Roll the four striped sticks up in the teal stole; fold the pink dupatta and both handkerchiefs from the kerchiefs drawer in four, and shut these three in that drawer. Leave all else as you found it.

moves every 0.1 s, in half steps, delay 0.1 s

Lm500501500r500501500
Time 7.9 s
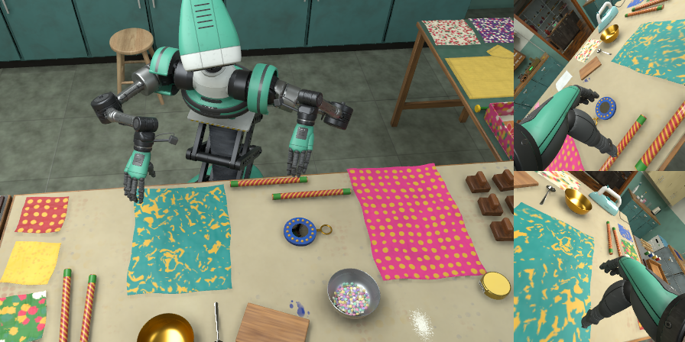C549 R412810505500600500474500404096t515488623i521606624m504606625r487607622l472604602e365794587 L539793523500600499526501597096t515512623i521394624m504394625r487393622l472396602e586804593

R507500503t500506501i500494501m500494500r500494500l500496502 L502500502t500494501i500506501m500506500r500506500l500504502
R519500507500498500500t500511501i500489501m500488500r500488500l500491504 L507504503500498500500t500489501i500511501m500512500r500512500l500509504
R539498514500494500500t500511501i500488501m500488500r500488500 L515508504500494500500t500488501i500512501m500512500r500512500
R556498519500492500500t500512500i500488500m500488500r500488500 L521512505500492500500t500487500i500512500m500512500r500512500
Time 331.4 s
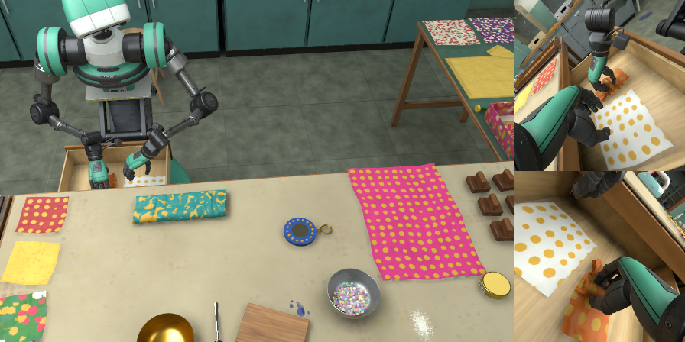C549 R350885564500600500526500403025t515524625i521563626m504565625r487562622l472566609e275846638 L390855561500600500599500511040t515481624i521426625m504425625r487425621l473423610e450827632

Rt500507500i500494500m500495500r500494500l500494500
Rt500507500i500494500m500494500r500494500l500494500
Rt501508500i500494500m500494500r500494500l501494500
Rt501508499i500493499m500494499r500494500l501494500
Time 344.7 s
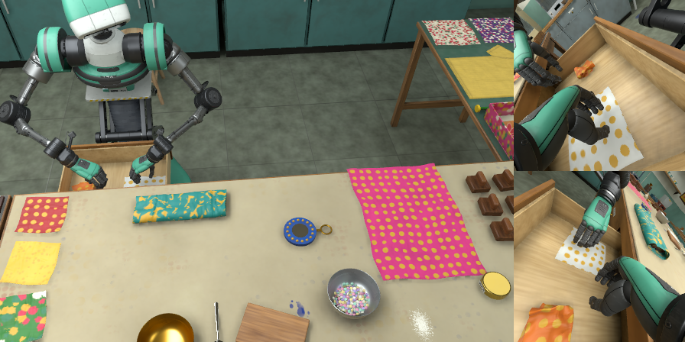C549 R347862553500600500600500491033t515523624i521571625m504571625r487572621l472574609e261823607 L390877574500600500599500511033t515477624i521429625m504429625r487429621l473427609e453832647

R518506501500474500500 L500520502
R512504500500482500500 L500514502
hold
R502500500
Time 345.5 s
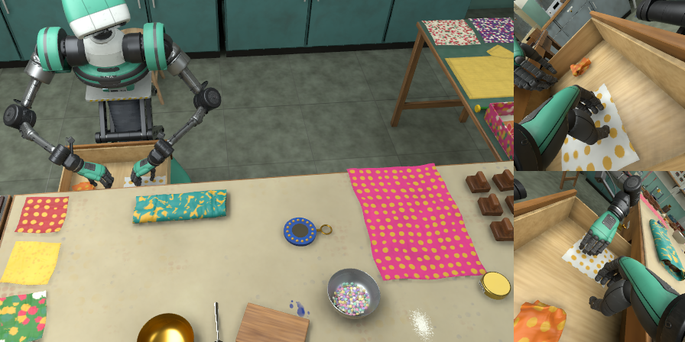C549 R351864553500600500599500511033t515523624i521571625m504571625r487572621l472574609e267823603 L390882575500600500599500511033t515477624i521429625m504429625r487429621l473427609e453833648

L500512500
L500516500
L498514500
L500508500
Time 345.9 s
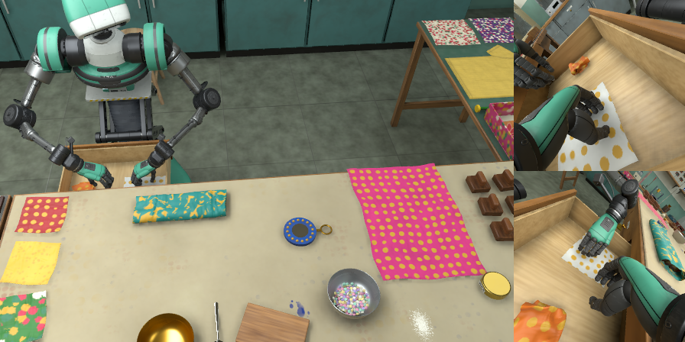C549 R351864553500600500599500511033t515523624i521571625m504571625r487572621l472574609e267823603 L390884574500600500599500511033t515477624i521430625m504429625r487429621l473427609e452833648

hold
R500500500
hold
L500506502
L501506504
L499506508t500499500m500499501
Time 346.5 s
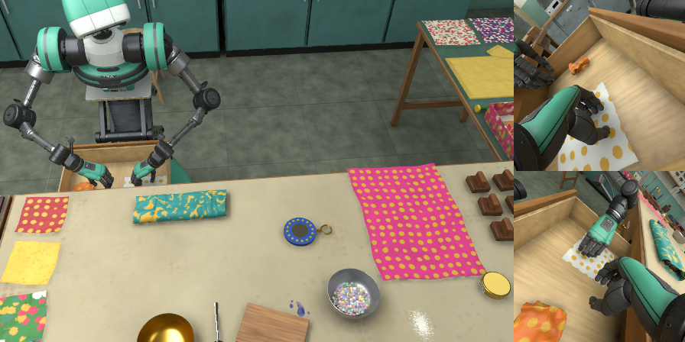C549 R351864553500600500599500511033t515523624i521571625m504571625r487572621l472574609e267823604 L390884574500600500599500511033t515478624i521430625m504430625r487429621l473427609e452833648

L500506512i501499501
L499506518
L497506521t502499500
L497506521i500498500
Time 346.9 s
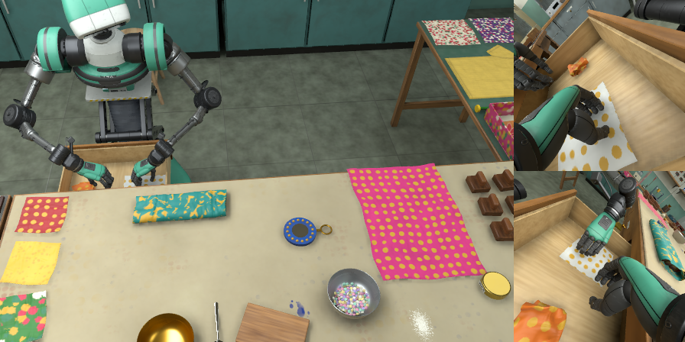C549 R351864553500600500599500511033t515523624i521571625m504571625r487572621l472574609e267823604 L389884577500600499599500511032t514477624i521430626m504429625r487429621l473427609e453833649

L499506520t501500500
L499506520
L499506520
L499506520t501501500
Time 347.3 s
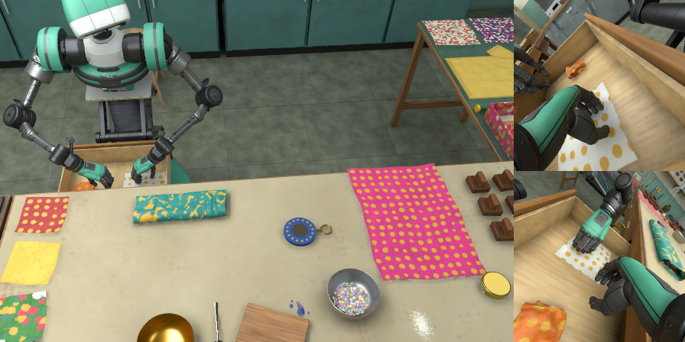C549 R351864553500600500599500511033t515523624i521571625m504571625r487572621l472574609e267823604 L389884581500600499599501511032t515476624i521429625m504430625r487429621l473427609e454833652

L499506516m500498500
L500506512
hold
hold
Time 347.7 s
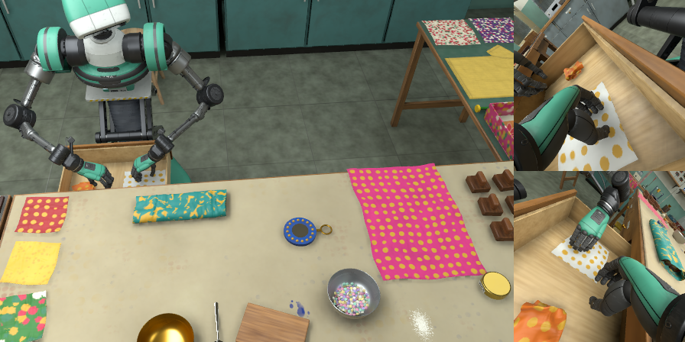C549 R351864553500600500599500511033t515523624i521571625m504571625r487572621l472574609e267823604 L388884583500600499599500511033t515477624i521429625m504428625r487429621l473427609e455833654

hold
R510500500 Li501500500
R523500502 Lm500500501
R539504504 Lt501501501
R552508506
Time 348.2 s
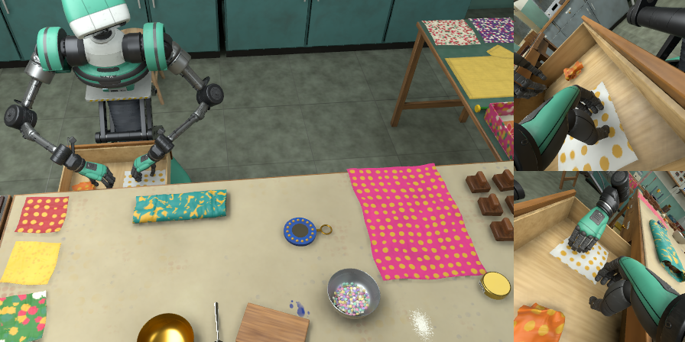C549 R353864553500600500599500511033t515523624i521571625m504571625r487572621l472574609e269823603 L388884583500600500599500511033t515477624i521429625m504429625r487429621l473427609e455832654

R558512507
R560514507 L502506502502500500500i499500500
R560516507 Lt501502500
R558518507
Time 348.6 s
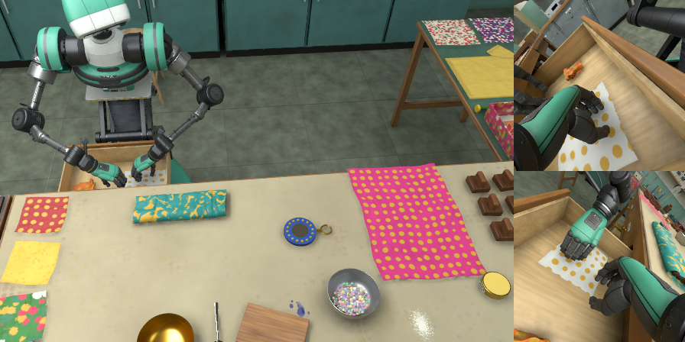C549 R365867555500600501599500511033t515523624i521571625m504571625r487572621l472574609e277825600 L388884583500600500599500511033t515477625i522429625m504429626r487429621l473427609e455832654

R558522507
R558524507
R554530506
R552534506e540502498
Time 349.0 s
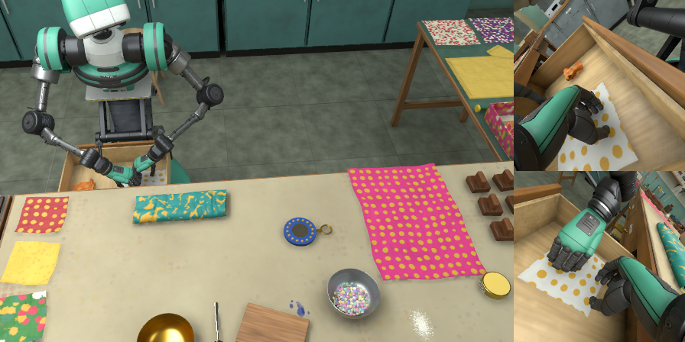C549 R378871556500600501599500511033t515523624i521571625m504571625r487572621l472574609e288826599 L388884583500600500599501511033t515477624i521429625m504429625r487429621l473427609e455833654

R547536505
R541536504498500498500
R531530503 Lm499500500
R521520503
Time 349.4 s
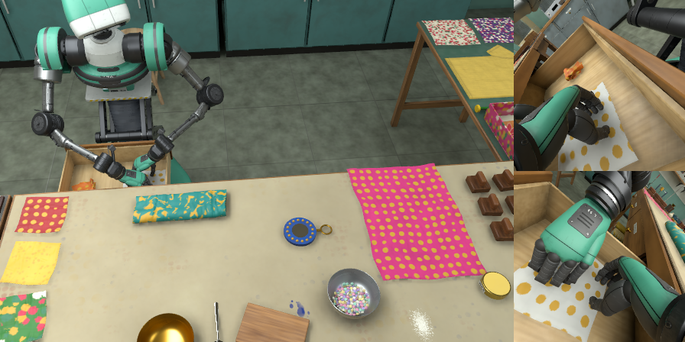C549 R388879557500600500599500511033t515523624i521571625m504571625r487572621l472574609e297827599 L388884583499600500599501511033t515477624i521429625m504429625r487429621l473427609e455833654

R508510501
Lm501500500
R500500500
hold
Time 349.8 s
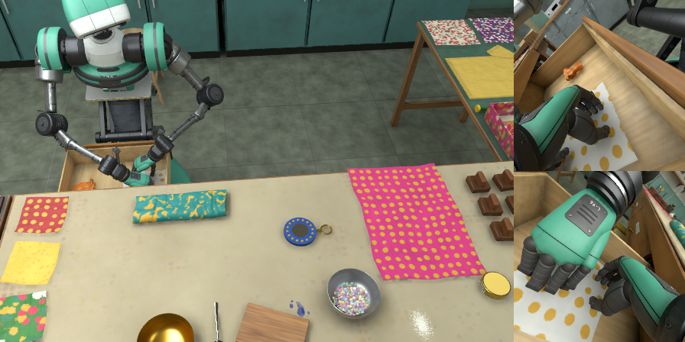C549 R391882557501600500599500511033t515523624i521571625m504571625r487572621l472574609e299828599 L388884583500600500599500511033t515477624i521429625m504429625r487429621l473427609e455833654

R500500500
R498506500 Lt501502500i501501500
R498512498
R498516498 Lm500499500
R500514500 L503504504
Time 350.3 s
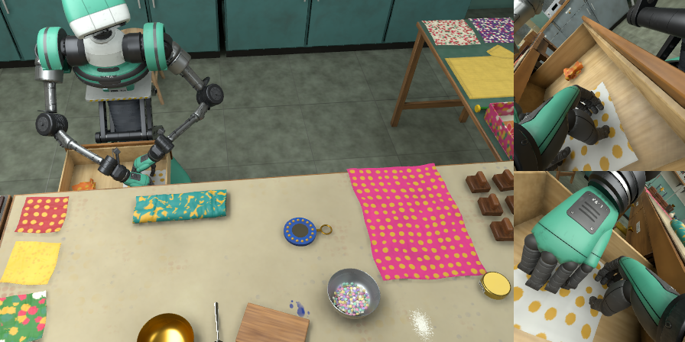C549 R390883557500600500599500511033t515523624i521571625m504571625r487572621l472574609e299828599 L388884583500600500599500511033t515477624i521429625m504429625r487429621l473427609e455833654

hold
R500504500
hold
Ri500501500 Li499500501
Rt500502500i500497500m500497500r500498500l501497500 Lt501499500i499503500m500502500r500502500l500502500
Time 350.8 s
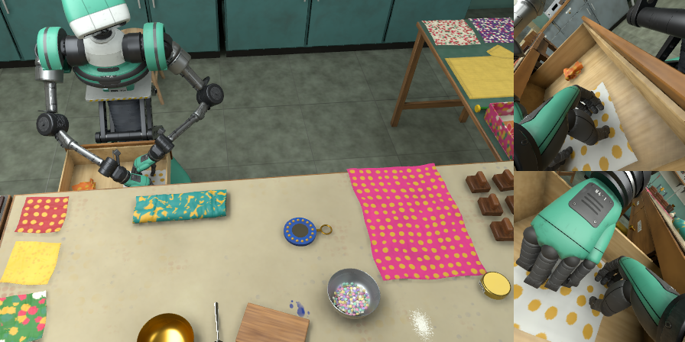C549 R390885557501600500599499511033t515523624i521570625m504571625r487572621l472574609e300828600 L388884583499600500599501511033t515478624i521430625m504429625r487429621l473427609e455832654

Rt500504500i500495500m500495500r500496500l501495500 Lt500496500i500505500m500504500r500505500l500505500
Rm500495500r500496500 L502504500i500506500m500505500
Rt500504500i500495500m500495500r500496500l500495500 Lt500496500i500506500m500504500r500505500l500505500
Rt500504500i500495500m500495500r500496500l500495500 Lt500496500i500506500m500505500r500505500l500505500
Ri500495500m500495500r500496500l500495500 Lt500496500i500506499m500505500r500505500l500505500
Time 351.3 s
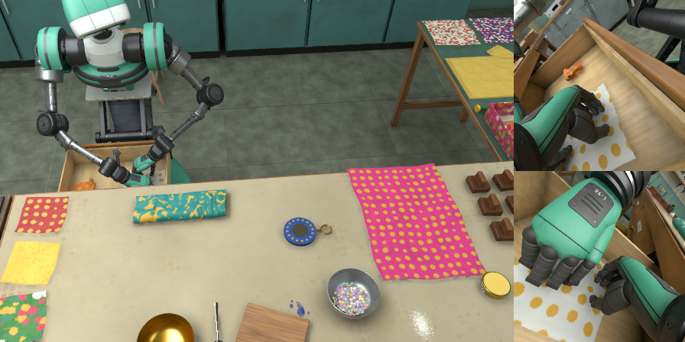C549 R391885557501600500599499511025t515526624i521565626m504565625r487567621l473568610e300828600 L388884583499600500599501511025t515474624i521435626m504434625r487434621l472432609e455833654

Rt500504500i500494500m500495500r500496500l500494500 Lt500496500i500506500m500505500r500505500l500506500
Rt500504500i500494500m500495500r500496500l500494500 Lt500496500i500505500m500505500r500505500l500506500
R498504500t500504500i500494500m500495500r500496500l500494500 Lt500496500i500505500m500505500r500505500l500506500
Rt500504500i500493499m500495500r500495500l500494500 Lt500496500i500506500m500505500r500505500l500506500
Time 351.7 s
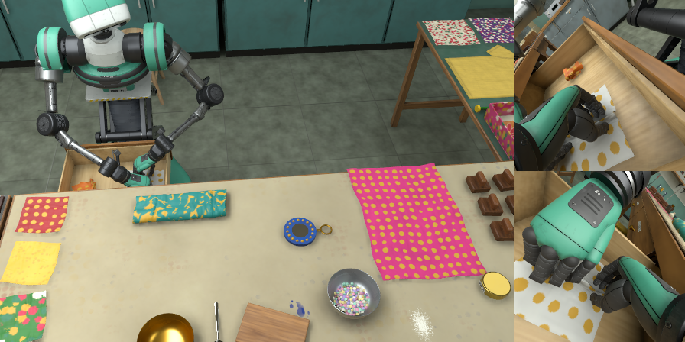C549 R391885557501600500599499511014t515530624i521559626m504559625r487562621l472561610e300828600 L388884583499600500599501511014t515470624i521442626m504440625r487440622l472439609e455832654

Rt500504500i500493499m500495500r500495500l500494500 Lt500495500i500505500m500505500r500505500l500506500
Rt500504500i500494500m500495500r500495500l500494500 Lt500495500i500506500m500505500r500505500l501506500
Rt500505500i500495500m500495500r500495500l500494500 Lt500495500i500506499m500505500r500505500l501506500
Rt500505500i500495499m500495500r500495500 Lt500494500i500505499m500505500r500505500
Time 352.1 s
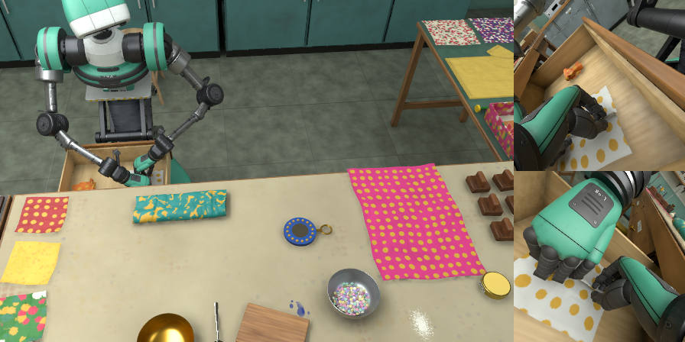C549 R390885557501600500599499511003t515534624i521552626m504552625r487556621l472553610e300828600 L388884583500600500599500511003t515465625i521448626m504446625r487447622l472447610e455832654

Rt500506500m500496500r500495500 Lt500494500m500505500r500505500
Rt500504499i500499499m500499499r500494500 Lt499493500m500504500
Rt500508498i499495499m500498499 Lt500492498i500505498m500502499
Rt501512496i499493497m500497498 Lt500487496i499508497m500504498
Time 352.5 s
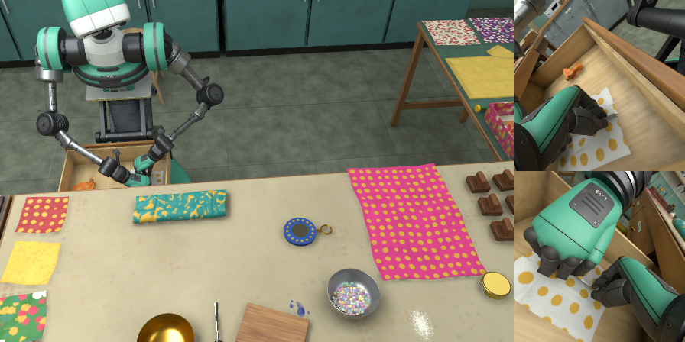C549 R390885557501600500599499511000t515536625i521549625m504548626r487549622l472549610e300828600 L388884583500600500599500511000t515464626i521450626m504451626r487452622l473451610e455832654

Rt501514496i499492497m500496499 Lt501484495i499509497
hold
hold
Lm501504498
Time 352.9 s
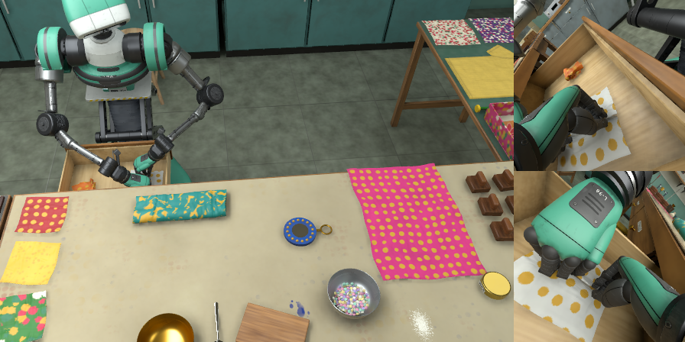C549 R390885557500600500599500511000t515537625i521550625m504547626r487547622l472549610e300828600 L388884583500600500599500511000t515464626i522451625m504451626r487453622l473451610e455832654

hold
R500504498
R500500498 L502502502
R500494500 L502496502
R500484500 L502486502
R500474500500500498500 L500476502500500498500
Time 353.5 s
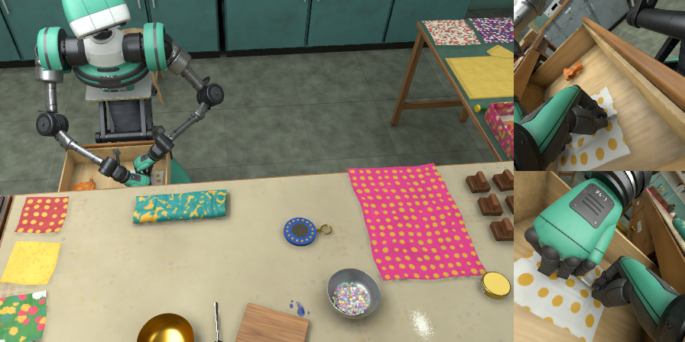C549 R390884557500600500599500511000t515537625i521550625m504547626r487547622l472549610e300828600 L389883583500600500599500511000t516464626i522451625m505451626r487453622l473451610e455832654

R502470500501500496500 L500470502499500496500
R502470502501500496500 L500470502501500494500
R504470501501500494500 L502472502501500494500
R506472499501500492500 L504472499501500492500
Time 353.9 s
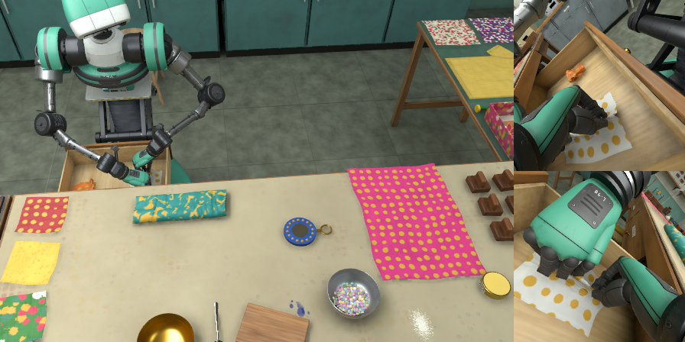C549 R391878557503600500599497511000t515537625i522550625m504547626r487547622l472549610e298828599 L389877584503600500599497511000t516464626i522451625m505451626r487453622l473451610e457831653

R506472501500500490500 L506470501502500489500
R506472501502500488500 L506472501502500488500
R508474501502500486500 L508472501502500486500
R511474502503500483500 L509474503503500483500
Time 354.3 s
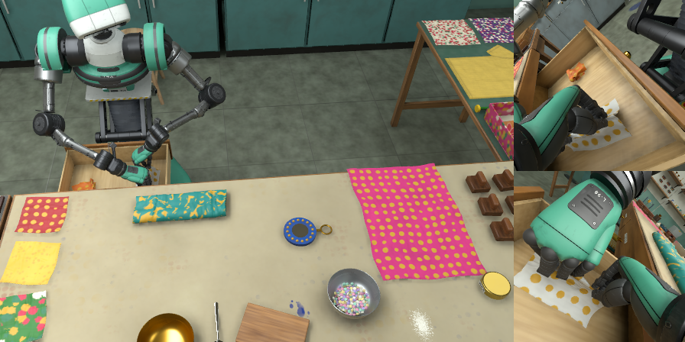C549 R393872557512599501599488511000t515537625i522550625m504547626r487547622l472549610e296828599 L391871584511599501599489511000t516464626i522451625m505451626r487453622l473451610e458829650

R511474502503500479500 L511476502503500479500
R510476500502500477500 L510476500502500477500
R508482501504500475500 L510480500502500475500
R508486501504500473500 L510484500504500473500
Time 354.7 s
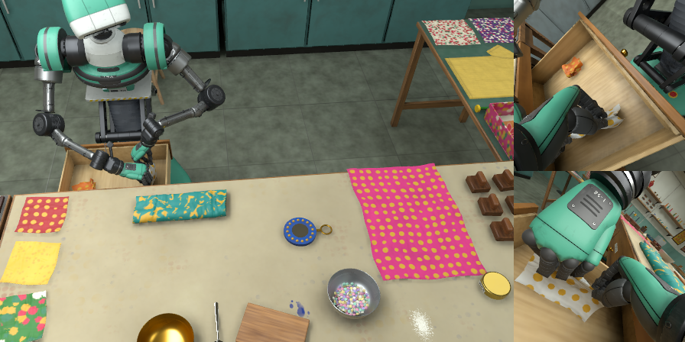C549 R396866558527596503596473510000t515537625i522550625m504547626r487547622l472549610e295830601 L393866584527596503596473511000t516464626i522451625m505451626r487453622l473451610e457828645

R509488503504500473500 L508488501504500473500
R508490501504500473500 L506488501504500473500
R508492501502500473500 L506490501504500473500
R508494501502500473500 L506492501504500475500
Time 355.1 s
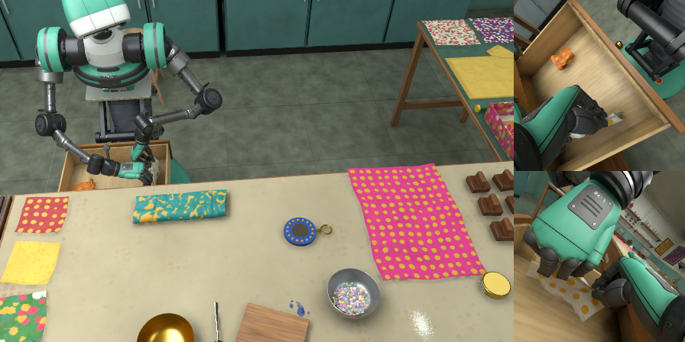C549 R398864558545589505588454509000t515537625i521549625m504547626r487547622l472549610e294834606 L396863584545589505588454510000t516464626i522451625m505451626r487453622l473451610e455827638

R506494501504500475500 L506496501502500475500e491490467
R504496501504500477500 L504498501502500475500e496480464
R502500502503500481500 L502498502503500481500
R502500502500500486500 L500498500502500488500e497486480
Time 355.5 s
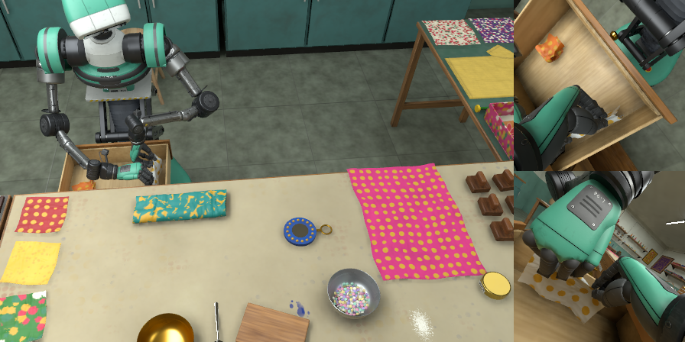C549 R400862558561579507579439508000t515537625i521549625m504547626r487547622l472549610e296838610 L398862585561579507578439509000t516464626i522451625m505451626r487453622l473451610e452825631

hold
hold
L500500502
hold
